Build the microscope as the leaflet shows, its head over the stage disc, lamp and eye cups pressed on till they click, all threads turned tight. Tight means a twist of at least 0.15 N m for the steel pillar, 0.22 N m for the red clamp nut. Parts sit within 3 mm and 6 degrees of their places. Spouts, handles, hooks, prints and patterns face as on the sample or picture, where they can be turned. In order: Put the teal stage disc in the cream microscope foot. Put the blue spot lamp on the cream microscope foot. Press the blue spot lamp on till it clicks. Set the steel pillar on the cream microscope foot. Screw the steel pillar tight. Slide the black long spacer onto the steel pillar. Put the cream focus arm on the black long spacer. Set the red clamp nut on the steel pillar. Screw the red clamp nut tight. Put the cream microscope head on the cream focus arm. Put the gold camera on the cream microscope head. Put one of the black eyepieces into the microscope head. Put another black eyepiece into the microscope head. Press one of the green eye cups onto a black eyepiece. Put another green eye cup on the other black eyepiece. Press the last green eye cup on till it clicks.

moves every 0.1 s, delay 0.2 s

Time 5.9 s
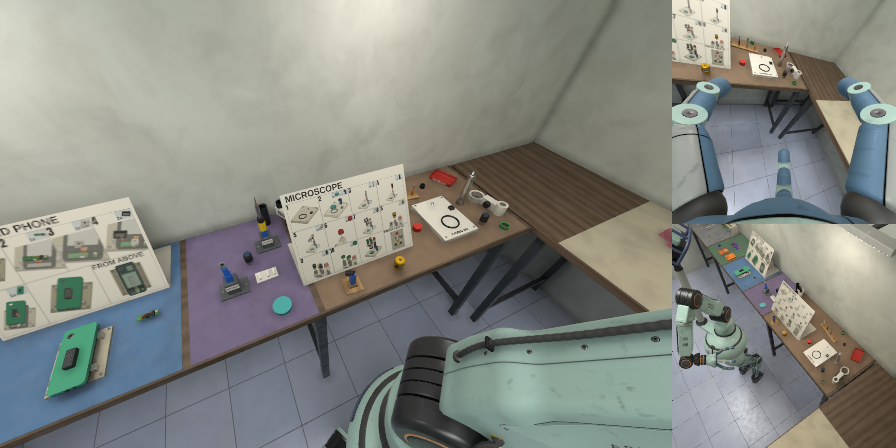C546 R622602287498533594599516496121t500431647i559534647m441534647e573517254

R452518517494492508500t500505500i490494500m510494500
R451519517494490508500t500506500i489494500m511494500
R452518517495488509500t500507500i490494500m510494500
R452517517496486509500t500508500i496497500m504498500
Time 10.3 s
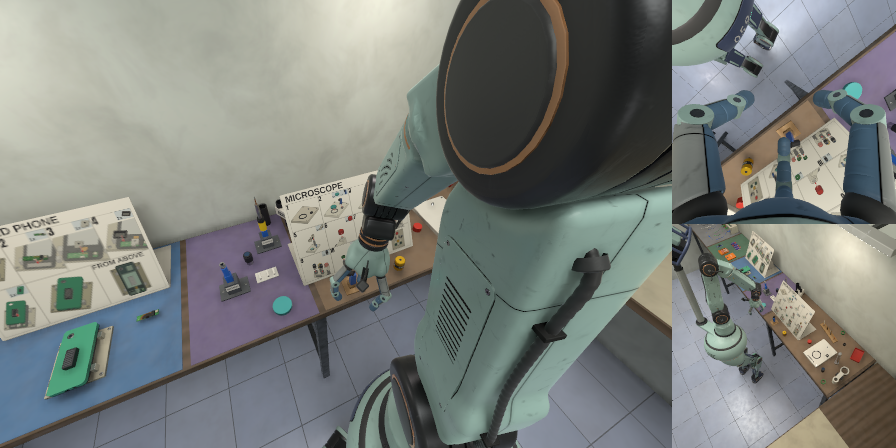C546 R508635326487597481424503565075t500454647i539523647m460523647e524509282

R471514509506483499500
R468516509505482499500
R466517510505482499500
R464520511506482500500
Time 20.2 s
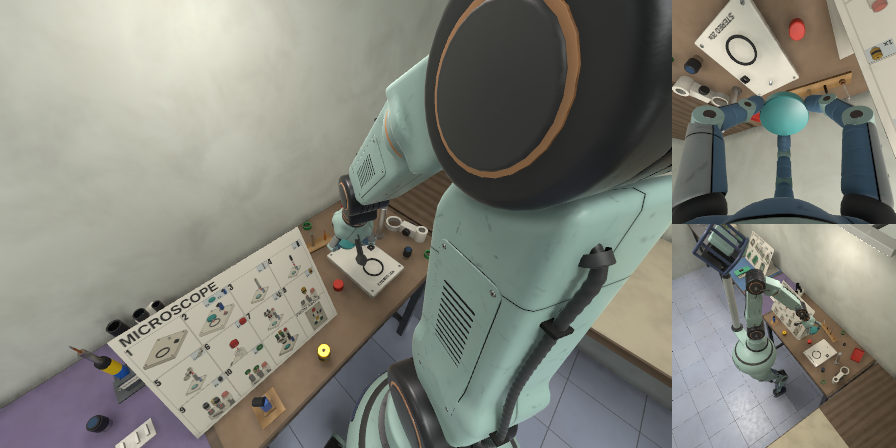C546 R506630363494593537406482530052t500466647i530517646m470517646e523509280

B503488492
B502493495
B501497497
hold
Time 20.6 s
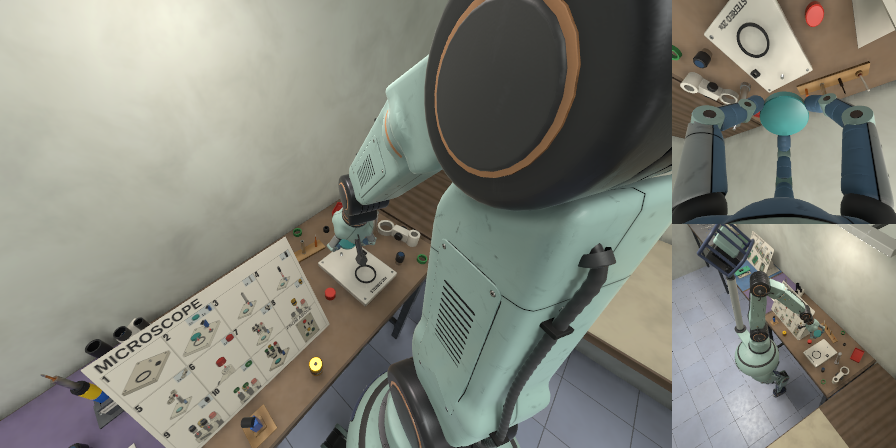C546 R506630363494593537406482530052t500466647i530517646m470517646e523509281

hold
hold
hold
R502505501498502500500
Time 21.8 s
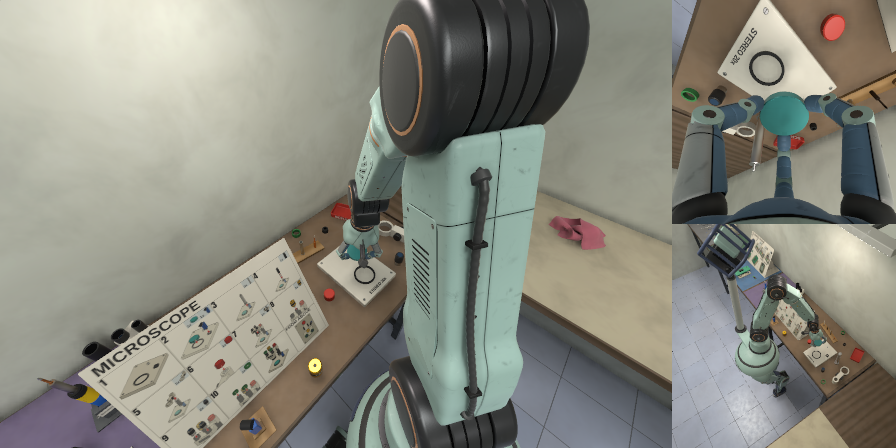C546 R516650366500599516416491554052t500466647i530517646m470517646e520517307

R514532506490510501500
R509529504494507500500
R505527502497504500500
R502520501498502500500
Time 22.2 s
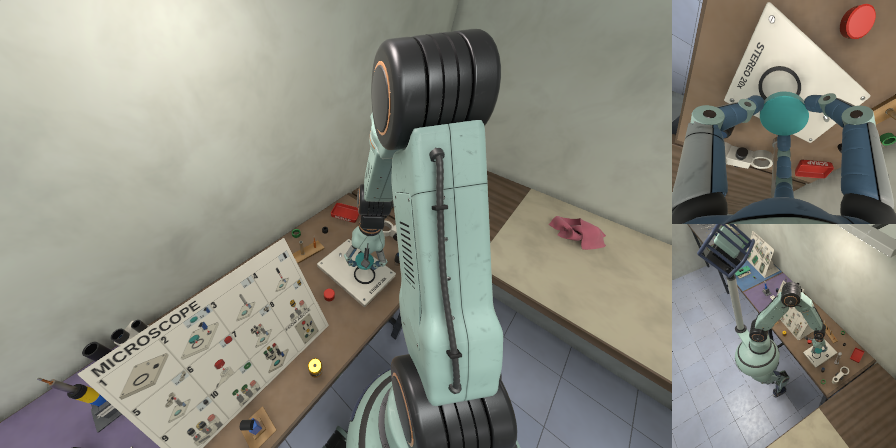C546 R521664368500600502425498566052t500466647i530517646m470517646e521526324

R501513500
R500506500
hold
R500501500
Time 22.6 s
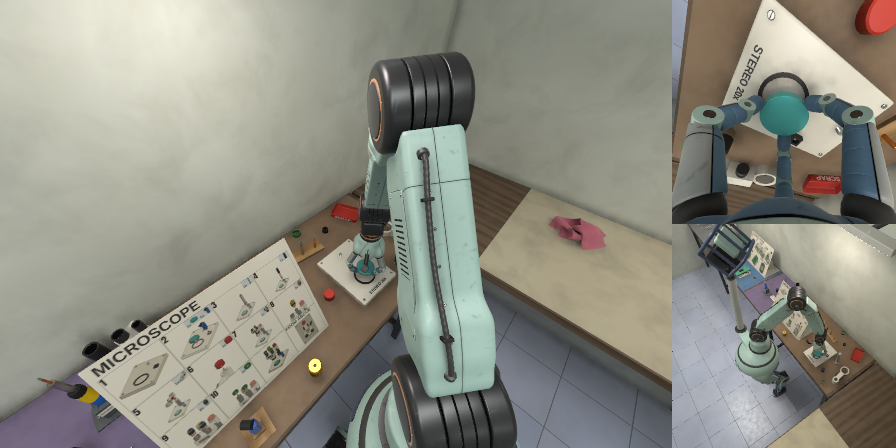C546 R522671369500600500426500567052t500466647i530517646m470517646e521531329

hold
R500500500
hold
hold
R500501499
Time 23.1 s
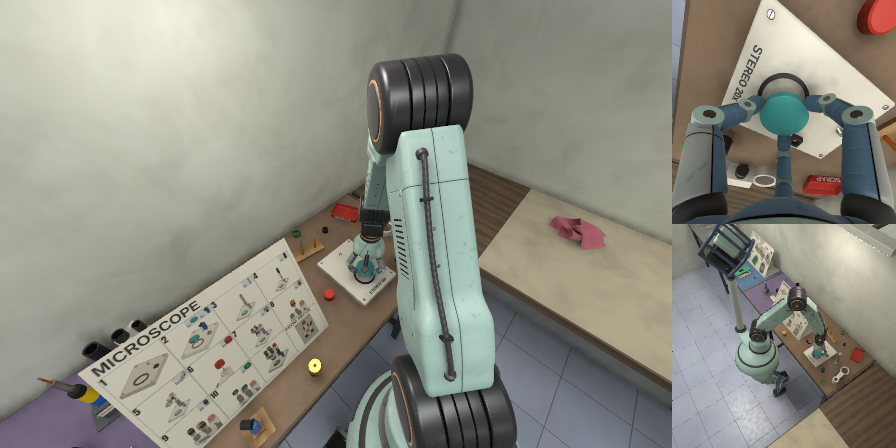C546 R522671369500600500426500567052t500466647i530517646m470517646e521531329

R500502497
R499503496t500509497i491493497m511495497
R499503497
R500503497
R500503497
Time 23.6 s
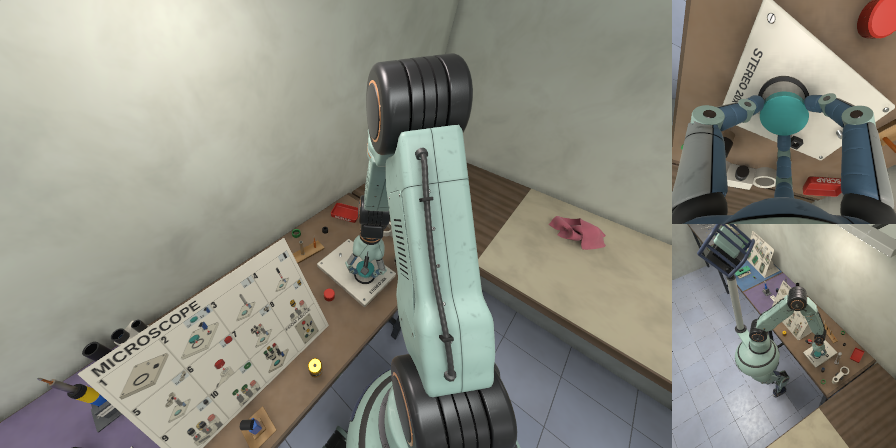C546 R522672367500600500426500567052t500467646i530517646m470518646e520531330

R500504498
R500505500
R500505500i490494497m509493497
R500505500
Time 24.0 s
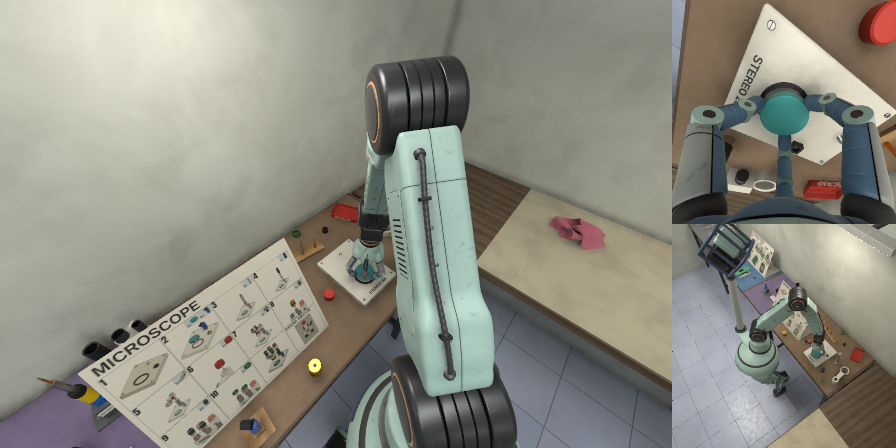C546 R522674367500600500426500567052t500467646i530517646m471518646e520532331

R500505500
R500505500
R500500500
hold
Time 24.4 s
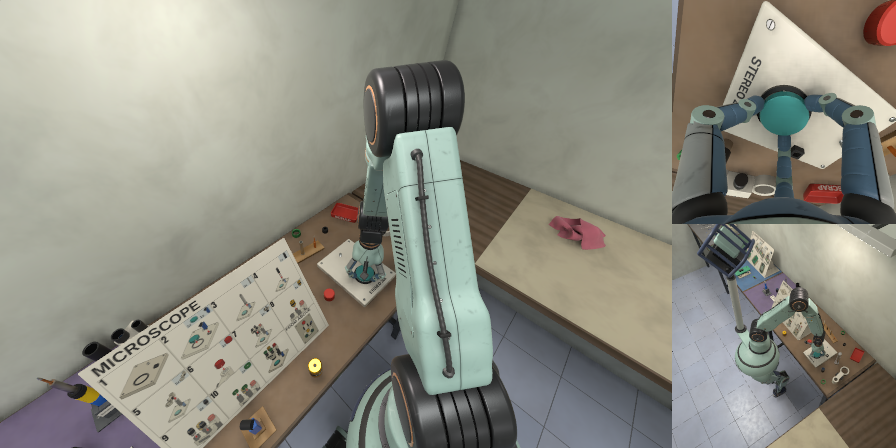C546 R522675367500600500426499567052t500466646i530517646m470517646e520533332

hold
hold
hold
hold
Rt500507498i492496498m507496498
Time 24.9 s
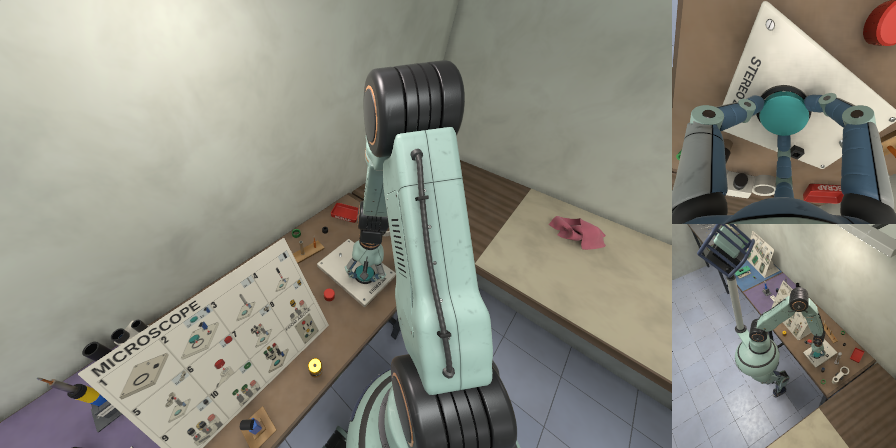C546 R522675367500600500426500567054t500466647i530517646m469518646e520533332

Rt500502500i497499500m503498500
Rt500499500i501501500m499500500
R500499500t500497500i503501500m497501500
R500491500t500495500i504502500m496502500
R499482498501498499500t500500499i500499500m501500500
R494472490501494499500t500501500i498499500
R488466482500489499500t500502500m502499500
R483466476500484499500
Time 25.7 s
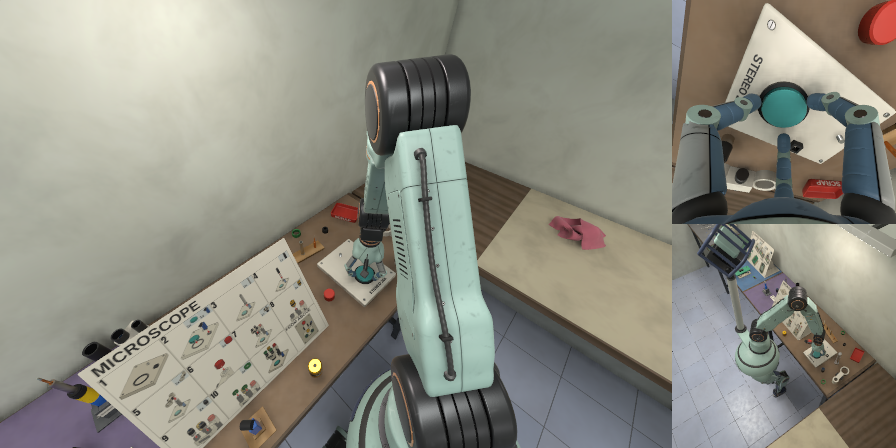C546 R521668365501600501424500564058t500463646i532518646m468519646e520528325

R481469473500482500500
R481470472499481500500
R481470473499481499500
R481471473499481499500
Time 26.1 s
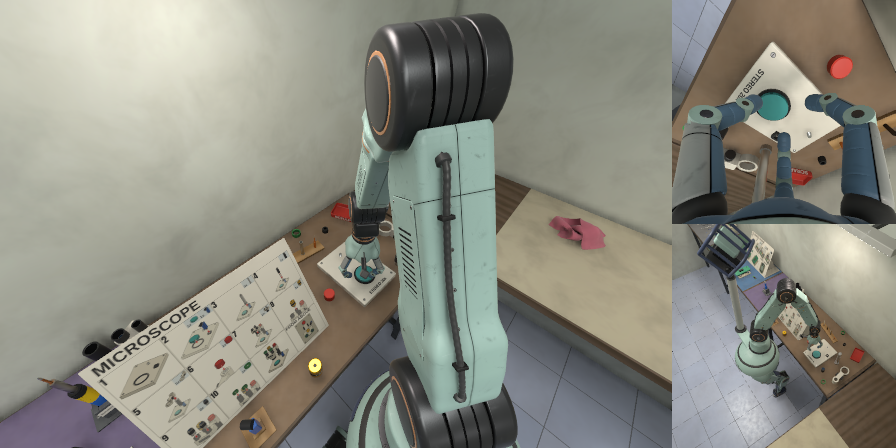C546 R514655355501600502411500546056t500464646i531517646m469518646e518517308

R482472473499481499500
R482474474499481500500
R482477474499482500500
R482479475500481499500
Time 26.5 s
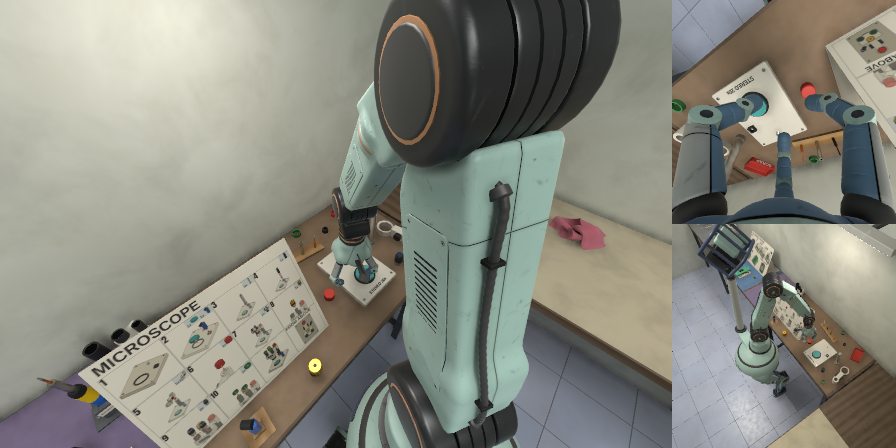C546 R505642342502600502401502516056t500464646i531517646m469518646e520511290

R483481475500481499500
R484483476499482499500
R484485476499481499500
R484488477500481500500
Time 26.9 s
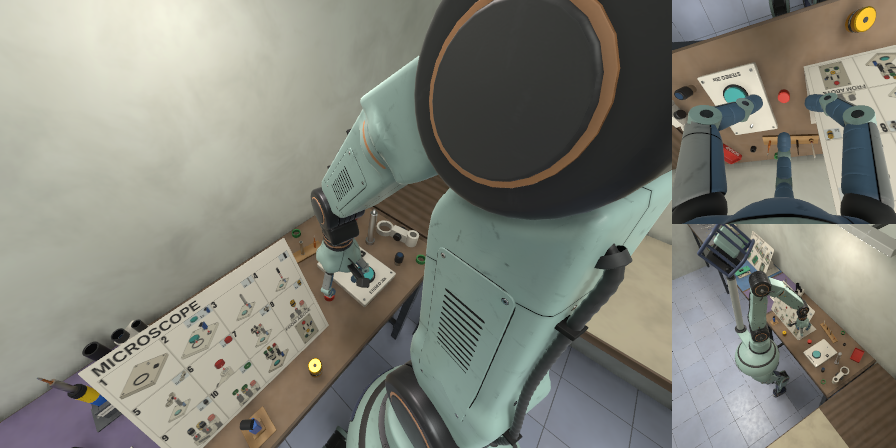C546 R498633332503600503401503488056t500464646i531517646m469518646e525508277

R485489477500481500500
R485490478500481499500
R485492478500482499500
R485494478499481500500
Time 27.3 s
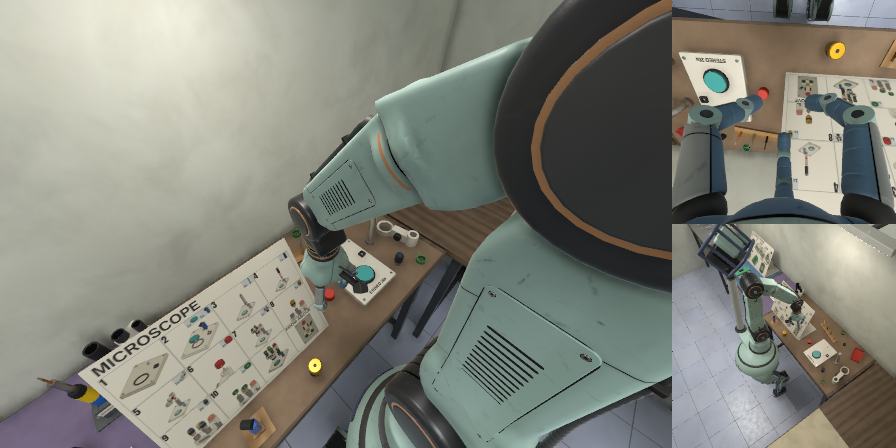C546 R491628322503600504409505460056t500464646i531517646m469518646e531507270

R485495478499481500500
R485496478500481500500
R486497478500482500500
R486498478500481500500
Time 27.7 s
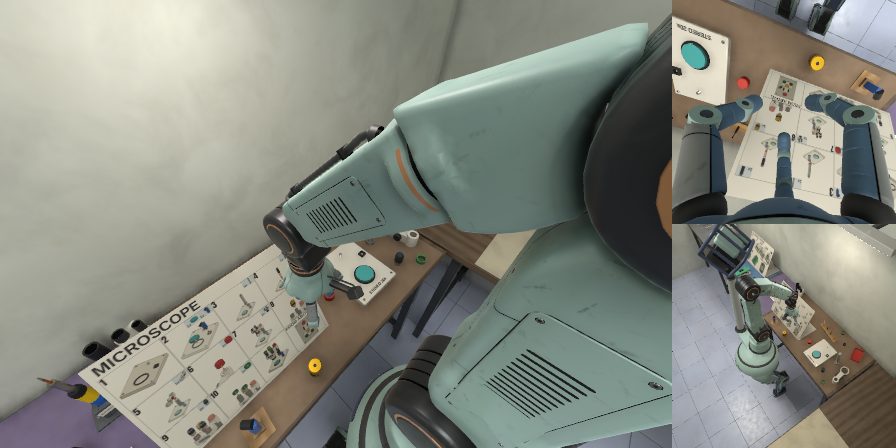C546 R485626313503600506423506436056t500464646i531517646m469518646e535507269

R486499478500481500500
R485500477500481500500
R484501476500481500500
R484502476500482500500
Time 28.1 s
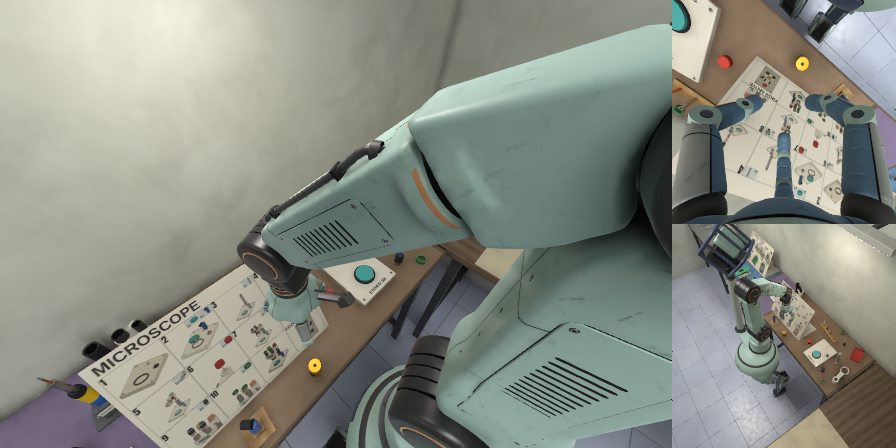C546 R479625305502600507442507419056t500464646i531517646m469518646e538507270

R484503476500482500500
R485505477500481501500
R485506476500481501500
R485508477500481500500
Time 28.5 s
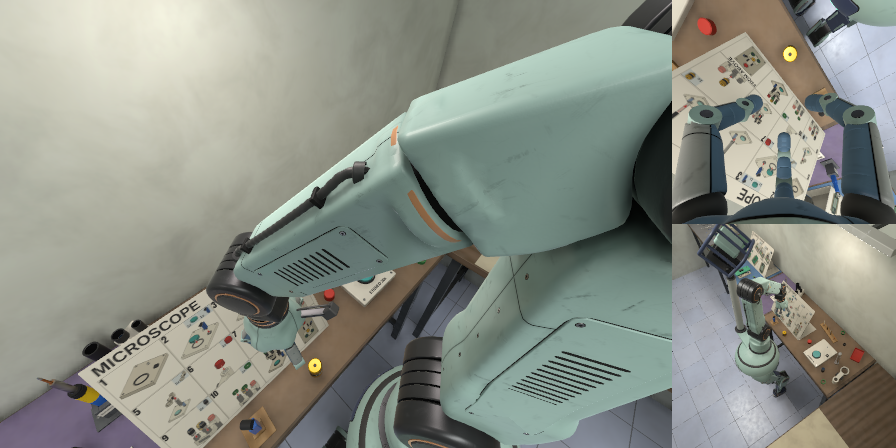C546 R472626295500600508466508406056t500464646i531517646m469518646e536507274

R485510477500481500500
R485512478500481501500
R486515478500481501500
R487520479499481500500
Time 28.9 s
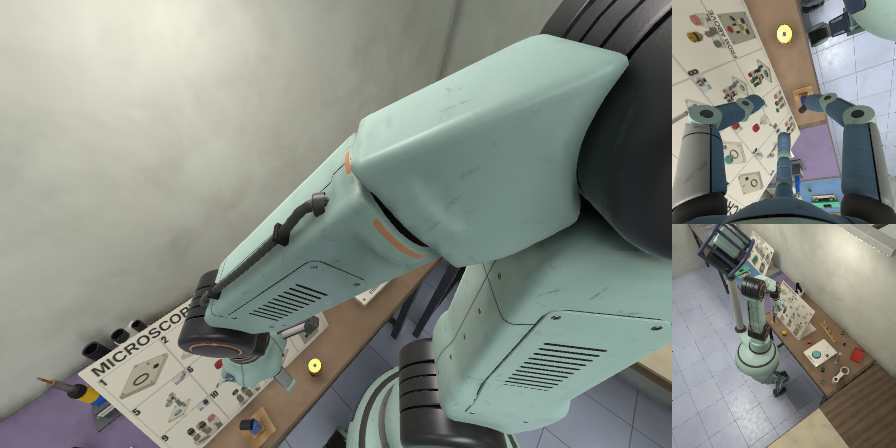C546 R466630285498600508495508400056t500464646i531517646m469518646e529508276

R487525480499481500500
R486531479499482501500
R487536479498483501500
R490537483498486500500
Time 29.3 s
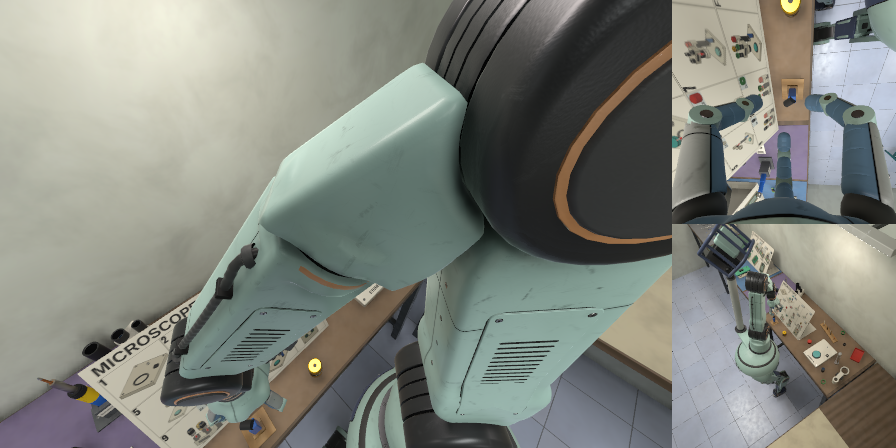C546 R460639276496600507523508403056t500464646i531517646m469518646e514510276

R493534489499490500500
R496527494500495500500
R499518498500498499500
R500509500
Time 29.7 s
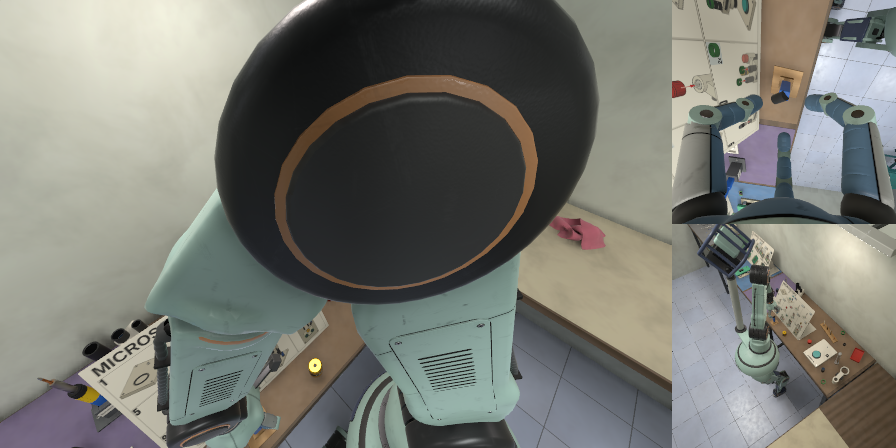C546 R456655270495600504541506409056t500464646i531517646m469518646e496515275

hold
hold
hold
R500503501501499501500
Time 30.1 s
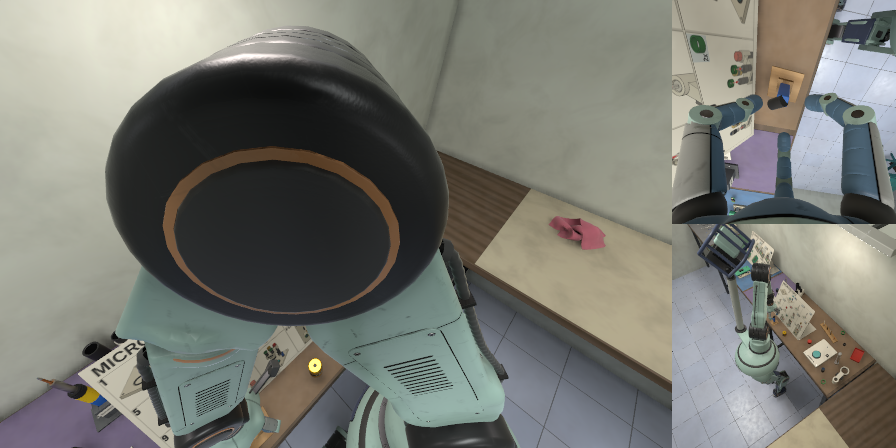C546 R456658269496600504542506409056t500464646i531517646m469518646e493516275

R500508502
R500512502501498501500
R499515501
R499515500501499500500
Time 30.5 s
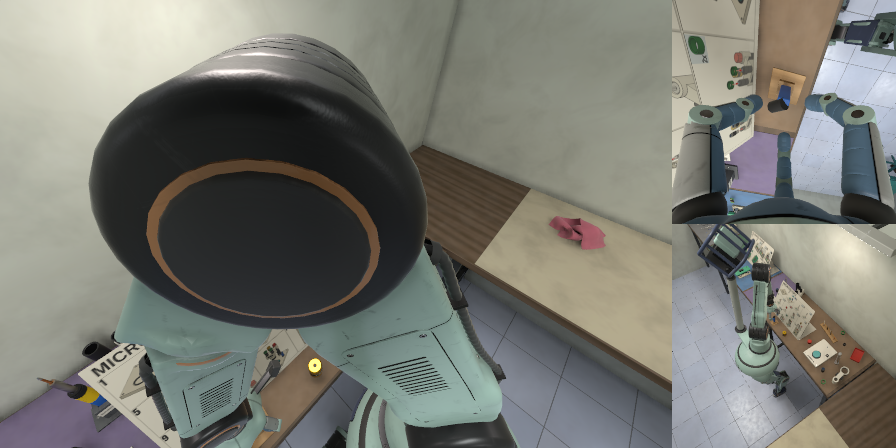C546 R455662270494600506544508410056t500464646i531517646m469518646e490518274

R500514500
R500514500
R500514500
R500514501500501500500
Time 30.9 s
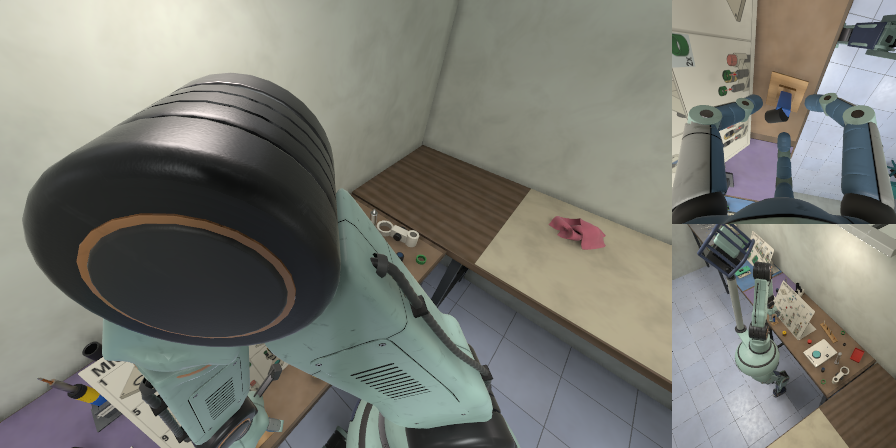C546 R455667270495600506544508411056t500464646i531517646m469518646e483522274

R501513501499501500500t500504500i496498500m504498500
R500510500
R500507500499501500500t500504500m504498500
Rt500504500i497498500m504498500
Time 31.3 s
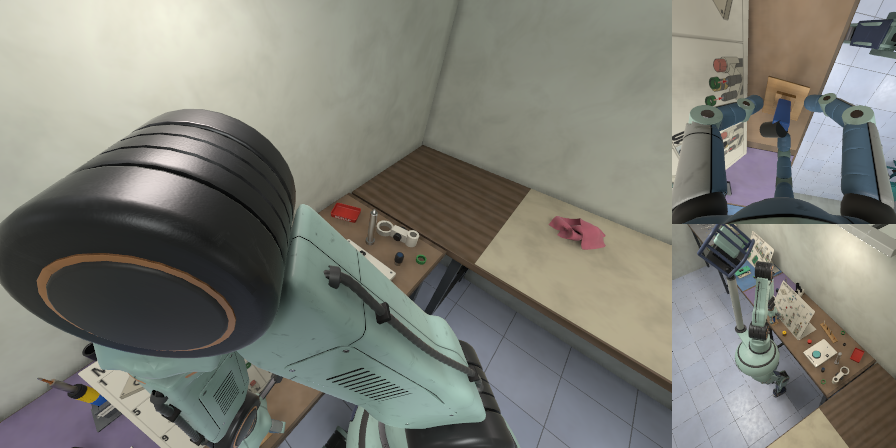C546 R455673270494600506543507410050t500467646i528516646m471517646e477526274

R500501500500501500500t500504500i497498500m504498500
R500500500500500500500t500504500i497498500m504498500
R500500499500499500500t500504500i497498500m504497500
R500499500500500500500t500504500i497498500m504497500
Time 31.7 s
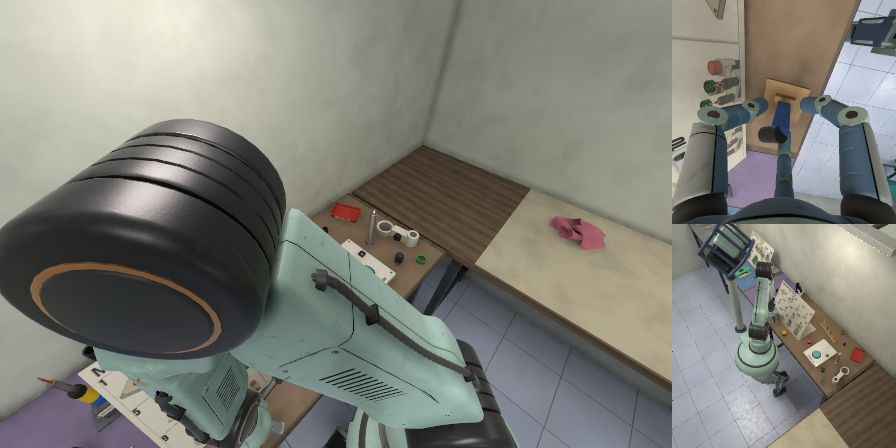C546 R455674270495600505542507410041t500472646i525514646m476515646e476527274

Rt500504500i497498500m504497500
R500500500t500504500i497498500m504498500
R500501500500499500500t500504500i497499500m504498500
Rt500504500i497499500m504498500
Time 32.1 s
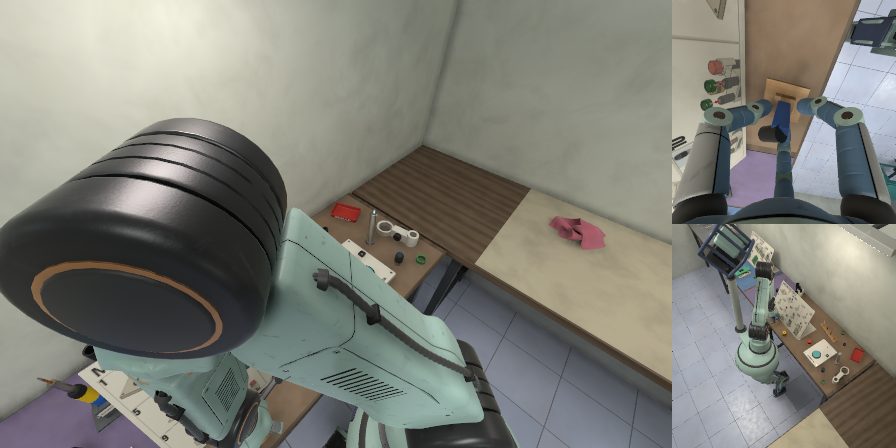C546 R455674270495600505542507410031t500477646i522512646m480511646e476527274

R500500500500501500500t500504500i501501500m504498500
R500499500500501500500t500504500m504498500
Rt500504500m504497500
Rt500504500m504497500
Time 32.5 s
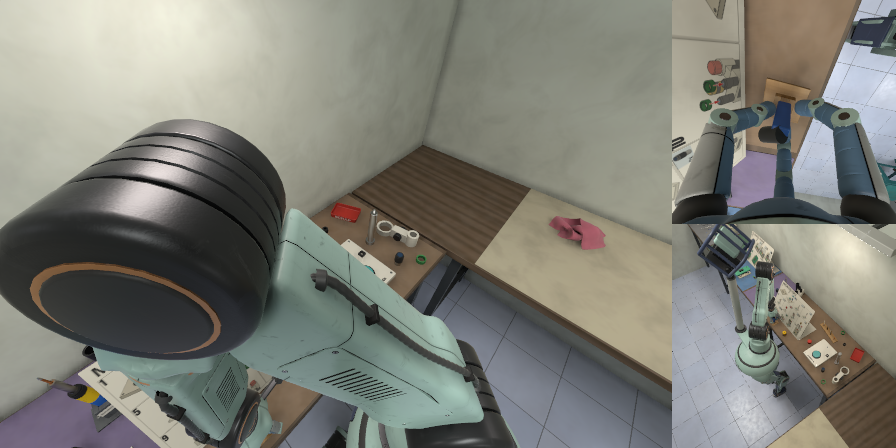C546 R455674270495600505542507410024t500482646i521512646m485509647e476527274

Rt500501500i498499500m502498499
Rt500503498i494497498m506497497
Rt500503498
R500501500500501500500t500505498i494497498m505497497
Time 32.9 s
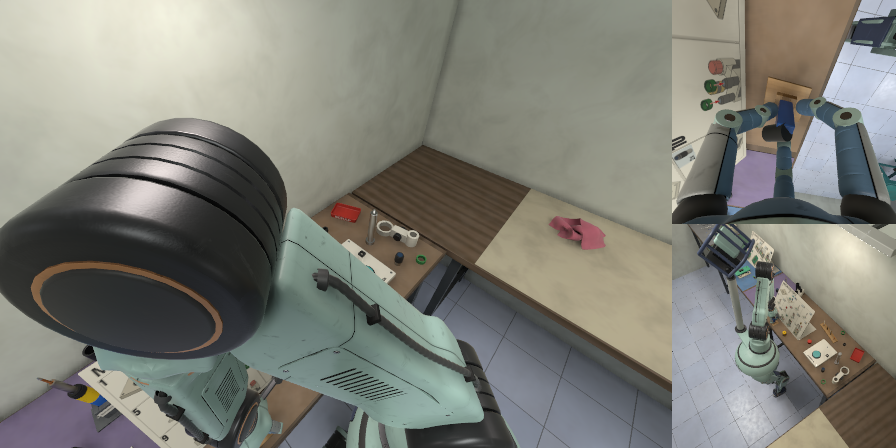C546 R455674270495600505542507410018t500484646i519511645m488507646e476526274

Rt500505498i494496498m505497497
R500500500500500500500t500506498i493496498m506496497
R500500500500499500500i493496497
hold
